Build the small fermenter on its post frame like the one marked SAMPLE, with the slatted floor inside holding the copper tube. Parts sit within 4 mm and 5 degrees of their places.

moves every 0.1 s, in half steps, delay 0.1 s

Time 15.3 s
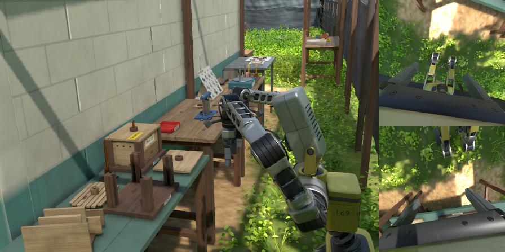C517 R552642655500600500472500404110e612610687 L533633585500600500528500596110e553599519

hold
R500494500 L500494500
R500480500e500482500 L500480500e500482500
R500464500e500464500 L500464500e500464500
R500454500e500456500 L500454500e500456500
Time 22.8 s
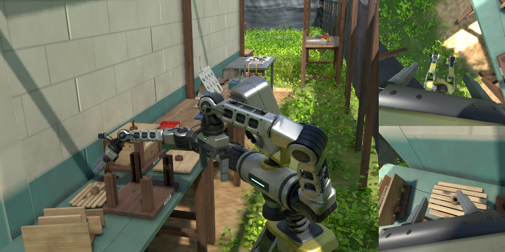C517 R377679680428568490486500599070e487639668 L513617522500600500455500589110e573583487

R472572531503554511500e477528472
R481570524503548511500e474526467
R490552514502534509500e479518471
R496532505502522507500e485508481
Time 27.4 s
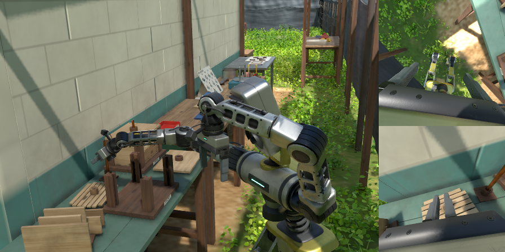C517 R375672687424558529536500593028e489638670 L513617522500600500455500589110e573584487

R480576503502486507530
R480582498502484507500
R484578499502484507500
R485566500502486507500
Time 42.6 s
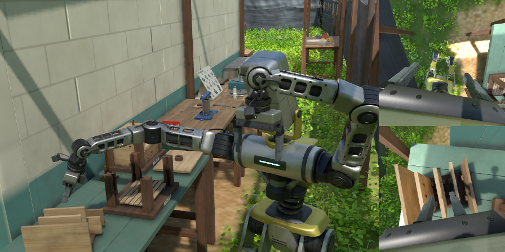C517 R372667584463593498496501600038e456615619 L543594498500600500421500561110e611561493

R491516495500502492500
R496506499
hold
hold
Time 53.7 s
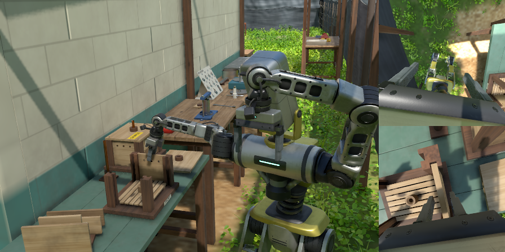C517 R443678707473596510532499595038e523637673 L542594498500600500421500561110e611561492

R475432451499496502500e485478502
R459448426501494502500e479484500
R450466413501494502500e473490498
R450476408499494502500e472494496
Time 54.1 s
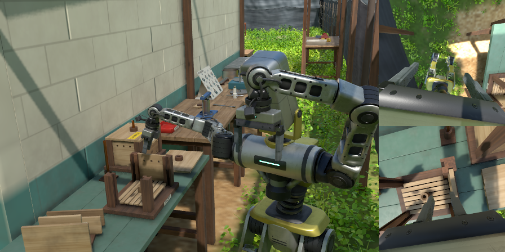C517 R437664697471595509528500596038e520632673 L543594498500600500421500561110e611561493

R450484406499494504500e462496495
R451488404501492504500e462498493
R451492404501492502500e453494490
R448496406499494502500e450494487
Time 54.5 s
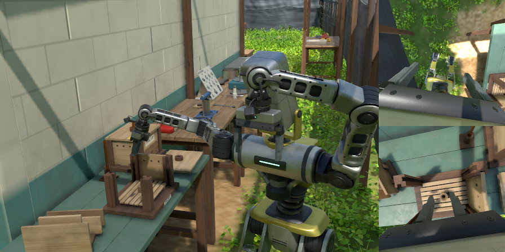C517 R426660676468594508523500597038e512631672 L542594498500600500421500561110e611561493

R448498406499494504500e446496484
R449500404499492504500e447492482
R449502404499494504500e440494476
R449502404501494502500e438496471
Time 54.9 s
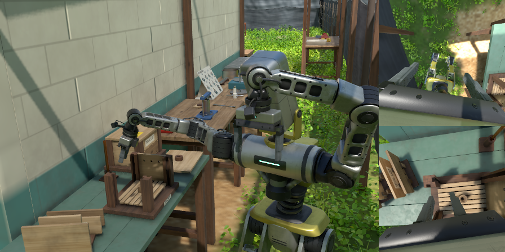C517 R415659655466594506518500598038e501629669 L543594498500600500421500561110e611561493

R451502404501492502500
R450506406499492504500
R448506406499494504500
R451508404499494502500
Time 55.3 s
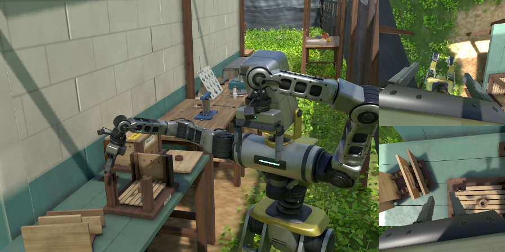C517 R404660634463593505513500599038e487627662 L542594498500600500421500561110e611560492

R451508404499494504500
R450508406499494504500
R450510406501494504500
R449512404501492504500
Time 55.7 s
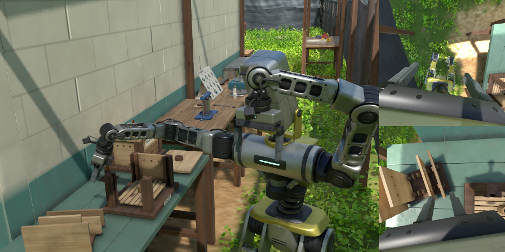C517 R393662613461592503509501600038e473624650 L543594498500600500421500561110e611560492

R449512404499492504500
R450512406499494504500
R450516406501494504500
R450518406501492504500
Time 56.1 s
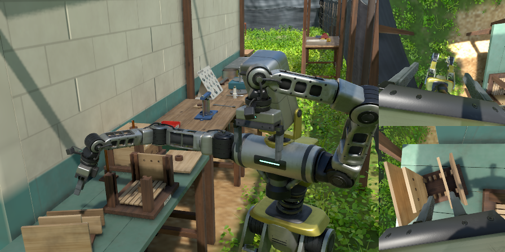C517 R382664592459591501504501600038e462623634 L542594498500600500421500561110e611560492

R455518412e469496408 Le500502500
R460518422499494502500
R470516445
R482516470499498502500
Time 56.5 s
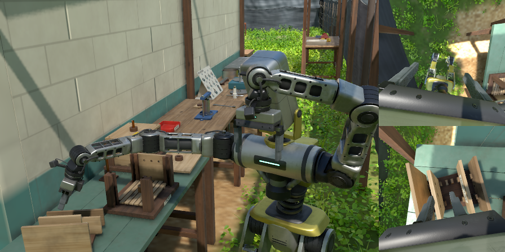C517 R372668572458591499499501600038e455623613 L542594498500600500421500561110e611561492

R491508487
hold
hold
hold
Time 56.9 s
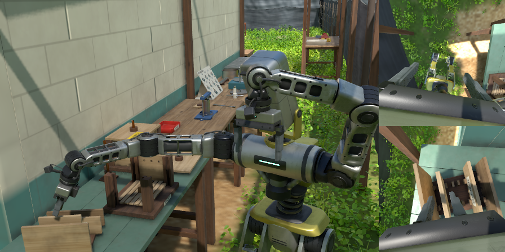C517 R369671568457590498498501600038e454623608 L543594498500600500421500561110e611561492

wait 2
R500514500
R499528502502498501500
R498540501
R500546500
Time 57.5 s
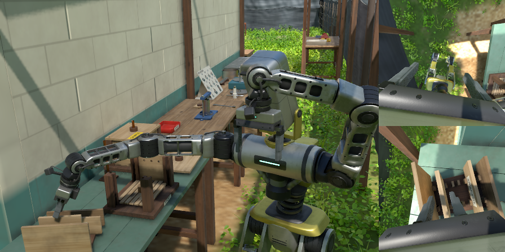C517 R369674568457590499497500600038e454625608 L543594498500600500421500561110e611561492

R501542498
R500532500
R500518500
hold
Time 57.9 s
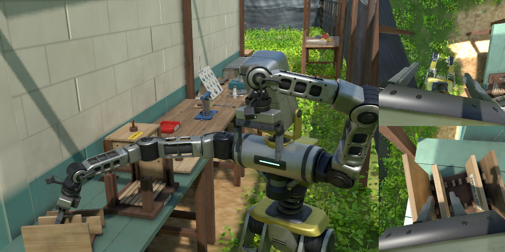C517 R369682568457590499497500600038e454628607 L542594498500600500421500561110e611561492

hold
R500498500499500502462
hold
hold
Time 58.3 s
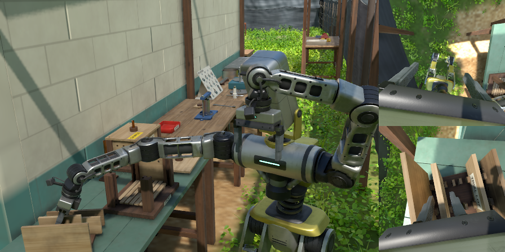C517 R369683568456590499497500600027e454628608 L542594498500600500421500561110e611561492

hold
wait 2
R500486500
R501470502
R506444508500502500500
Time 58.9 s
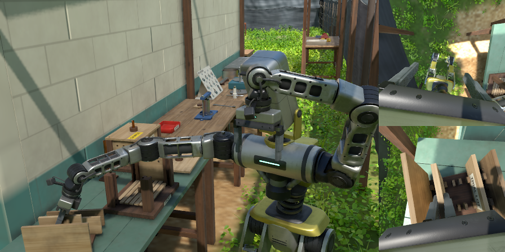C517 R369682568456590499497500600012e454628608 L542594498500600500421500561110e611561492

R513424518500504500500
R529422544500508500500
R544432565498510499500
R550442577500510500500
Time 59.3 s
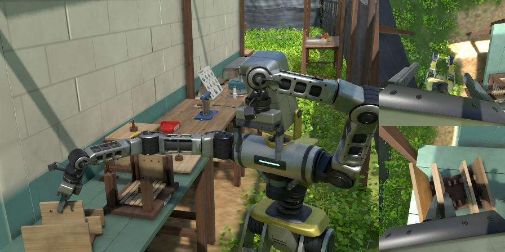C517 R373668573456590500500500600012e455623615 L542594498500600500421500561110e611561492

R554450580500510500500
R556454581500512500500
R556454581501512498500
R556456581501510498500
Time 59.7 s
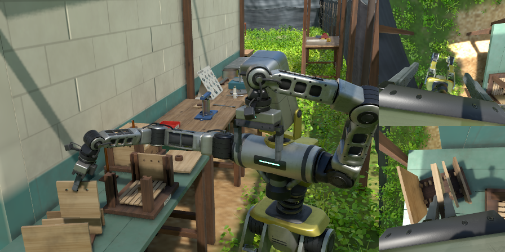C517 R384656590456590503509500600012e462622635 L542594498500600500421500561110e611561492

R557458583500510500500
R559462584500512500500e545516559
R557462583500512500500e546518551
R556462585501510498500e545520544
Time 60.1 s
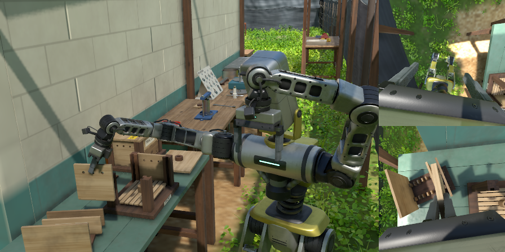C517 R397647608456590507517500599012e472624648 L542594498500600500421500561110e611561492

R558464586501510498500e545520540
R558468586500510500500
R559470584500510500500e553506540
R556474581501510498500e561490543
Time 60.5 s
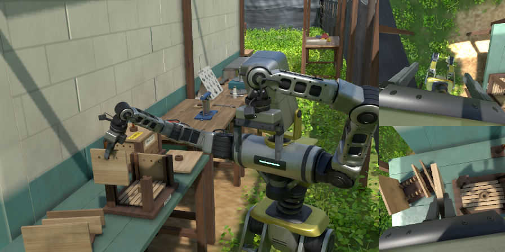C517 R409640627457590511524500597012e482629658 L542594498500600500421500561110e611561492

R550480573500510500500e565476542
R537490552500508500500e557476533
R520500531e536484519
R509502513e522488509
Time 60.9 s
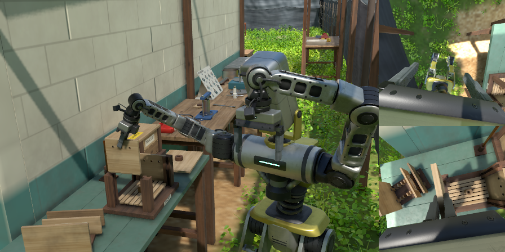C517 R420636643458590513531500595012e495625666 L543594498500600500421500561110e611561492

Re509496505
hold
hold
hold
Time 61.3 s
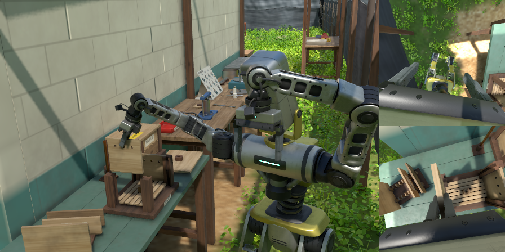C517 R421636644459590514531500595012e498624668 L542594498500600500421500561110e611561492

R500512500
R501524498502500501500e517496507
R501526498e519490508
R500524500e517492507
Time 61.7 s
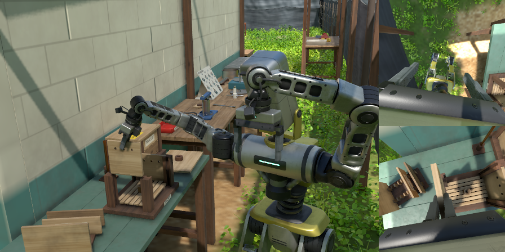C517 R421640644458590514531499595012e499623668 L542594498500600500421500561110e611561492

R500522500
R500518500
R500510500
hold
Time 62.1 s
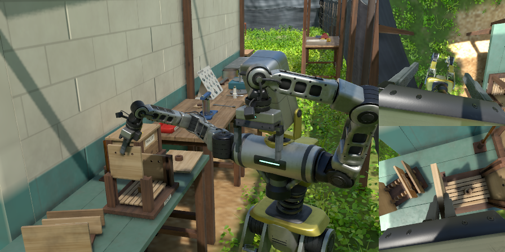C517 R421644644458590514531500595012e502622669 L542594498500600500421500561110e611560492

hold
hold
R500512500
R500528500
R502548501
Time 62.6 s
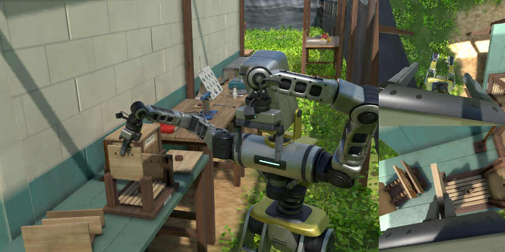C517 R421645644458590514531499595012e502623669 L542594498500600500421500561110e611560492

R502564501
R502572501
R502574501e513516504 Le500502500
R500574500e512518503
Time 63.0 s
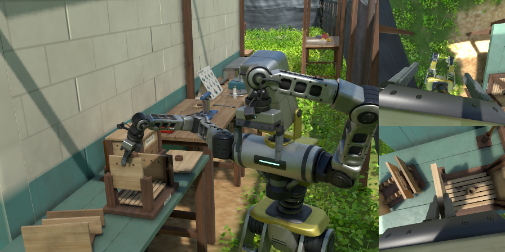C517 R421659644458590514531500595012e506624671 L542594498500600500421500561110e611560492

R501572498498500499500e510512503
R502564499e508506502
R502554501e506508502
R502536501
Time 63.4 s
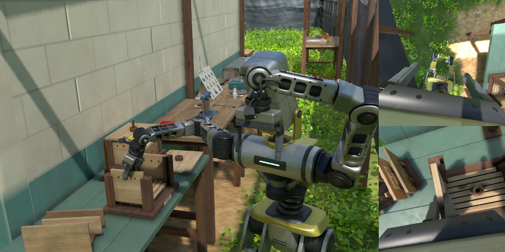C517 R421675644458590513531500595012e508627671 L542594498500600500421500561110e611561492

R500518500
R500506500
R500502500
hold
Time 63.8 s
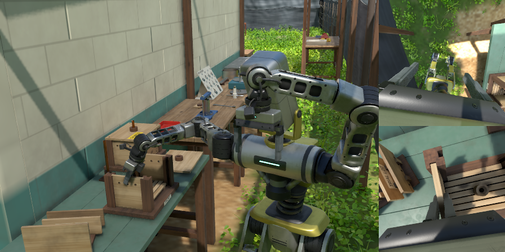C517 R421680644458590513532501595012e508628671 L542594498500600500421500561110e611561492

hold
R500500500500500500526
hold
hold
hold
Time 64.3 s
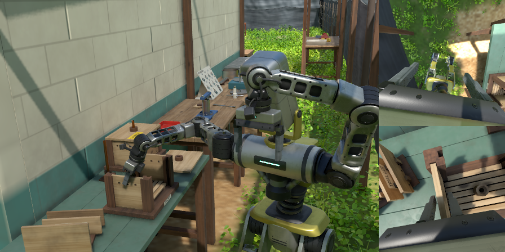C517 R421680644458590513532500595038e508628671 L542594498500600500421500561110e611561492

hold
hold
R500488500
R500470500
R497446495502498501500
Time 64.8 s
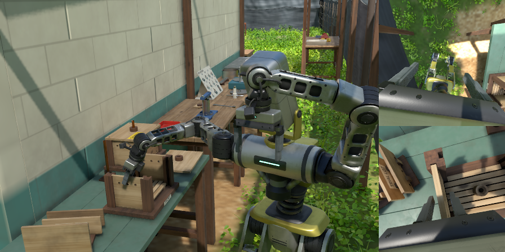C517 R421678644458590513532500595038e508628671 L542594498500600500421500561110e611561492

R492426485501496502500e487496496
R476428460499494502500
R461442434499492502500
R451460417501490504500
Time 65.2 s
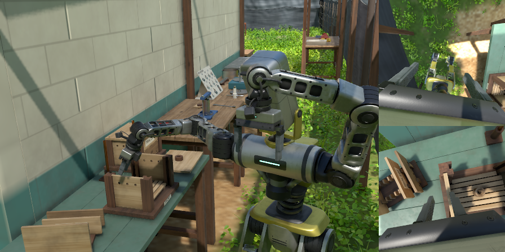C517 R418664638457589512528501596038e504626670 L543594498500600500421500561110e611561492

R449474410501490504500
R447484410501492504500e421498456
R447492410501492504500e425502451
R448498408501490504500
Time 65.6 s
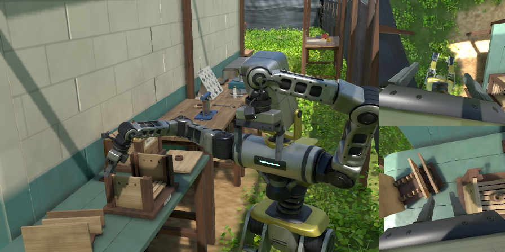C517 R406659618453588510521501598038e487624662 L543594498500600500421500561110e611561492

R448500408501490504500
R446504407501490504500
R448508408501490504500
R447510410500492506500
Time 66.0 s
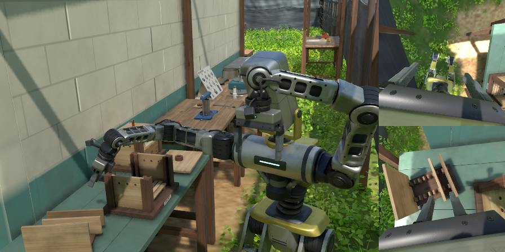C517 R395659598450587507514500599038e472623649 L542594498500600500421500561110e611561492

R447512410500492506500
R447514410501490504500
R450516408499490504500
R449518410498490506500e468500418 Le498500499
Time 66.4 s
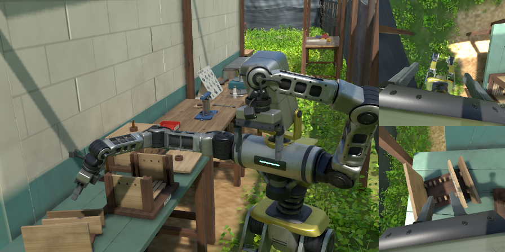C517 R383662578447585504507500600038e461624632 L542594498500600500421500561110e611561492

R449520410498490506500
R451522417501490504500
R459526428501492504500
R471522450499494504500
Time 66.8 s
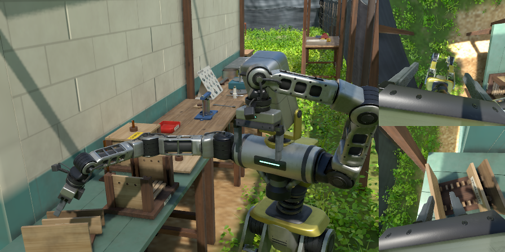C517 R372667558445583500500500600038e454625612 L542594498500600500421500561110e611561492

R483518474
R492510491
hold
hold
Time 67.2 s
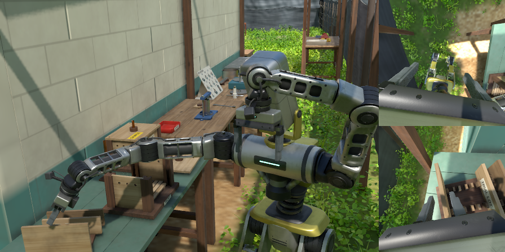C517 R369670553444583498498501600038e453627603 L542594498500600500421500561110e611561492

hold
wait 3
R500512500
R498526499502498501500
R498542499
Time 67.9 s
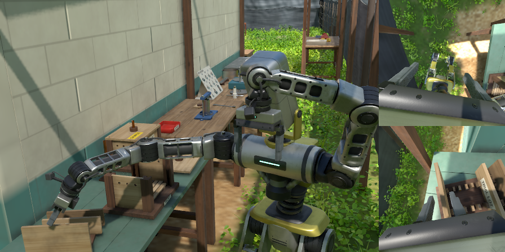C517 R369672553444583498498501600038e453627603 L543594498500600500421500561110e611561492

R500548500
R500542500
R500532500
R500518500
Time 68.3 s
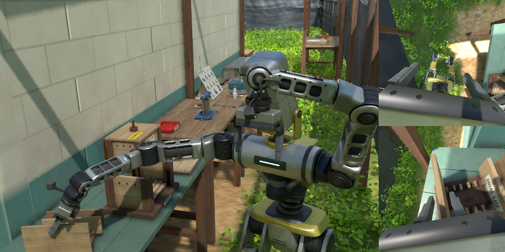C517 R369681553444583498497500600038e454630602 L542594498500600500421500561110e611561492

hold
hold
R500498500500500500462
hold
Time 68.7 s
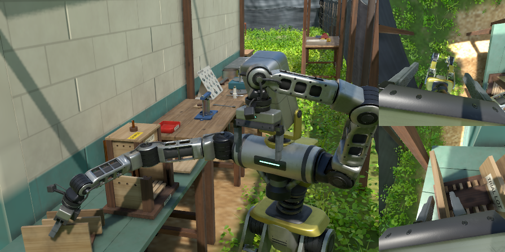C517 R369683553444583498497500600033e454631602 L543594498500600500421500561110e611561492

hold
hold
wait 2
R500486500
R500468500
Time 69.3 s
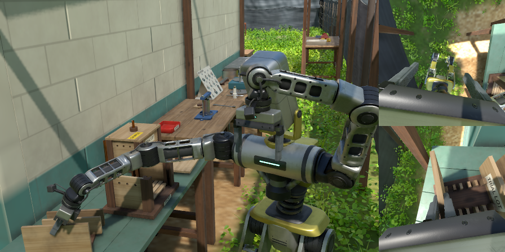C517 R369683553444583498497500600012e454631602 L542594498500600500421500561110e611561492

R502450499
R506440502
R521438514
R537440530
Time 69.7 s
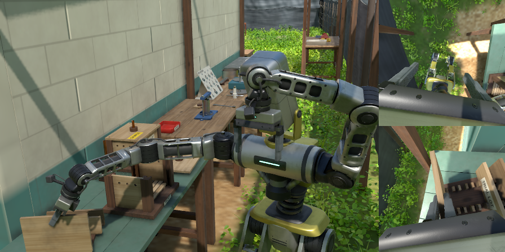C517 R370672553444583498497500600012e453628603 L542594498500600500421500561110e611561492

R547436545
R552430559
R552432571
R547438580
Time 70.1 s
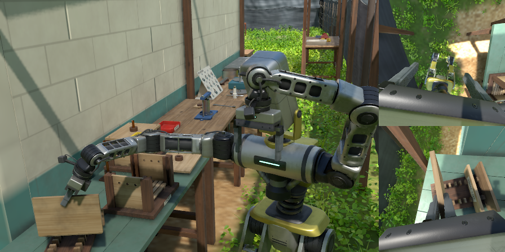C517 R380658564443582498497500600012e456624618 L542594498500600500421500561110e611561492

R544442586
R538446590500502500500
R535452594500512500500
R532456597500524500500
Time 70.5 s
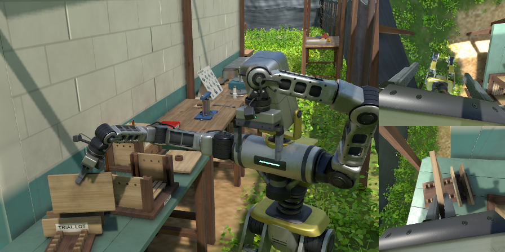C517 R389645584443582499499500600012e463623636 L542594498500600500421500561110e611561492

R529460600500538500500
R528464604500552500500
R526468605500558500500
R526470605499558502500
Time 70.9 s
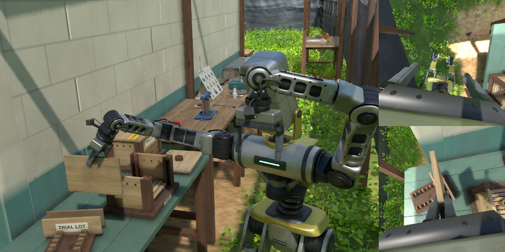C517 R396637606446583517530500595012e469623645 L542594498500600500421500561110e611561492

R526472605499560502500
R522476602500558500500
R518484580501544498500
R512490558500532500500
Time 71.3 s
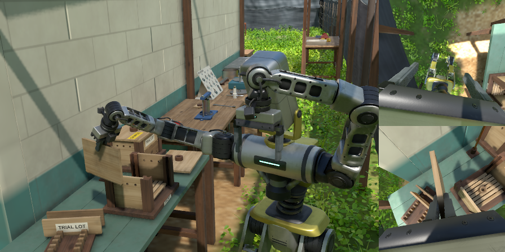C517 R401632628458583538567500574012e471623648 L542594498500600500421500561110e611561492

R509492546500526500500e508488509 Le498500499
R510492545500526500500e514478510
R513490556502530501500e514470510
R517488578502542501500e517464513
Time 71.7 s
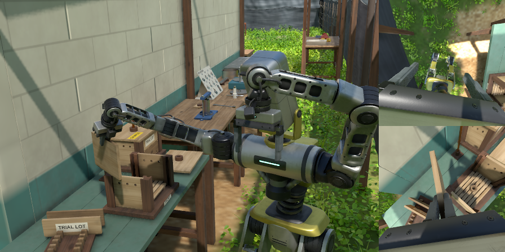C517 R403630639467583546581500558012e473620650 L542594498500600500421500561110e611561492

R521486594500552500500e519462512
R520488602499556502500e511464505
R520494604502556501500e506468500
R518500603500558500500e500468492
